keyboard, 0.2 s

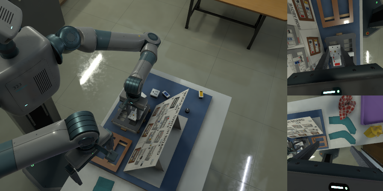R -132 854 301, 0 100 0, -65 0 -76, 128. L -15 1219 697, 0 100 0, -90 0 44, 44. Base. Camera 2133, 2 83 56, 100 -3 0

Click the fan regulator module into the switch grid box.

L> a1 f8 s8 x12
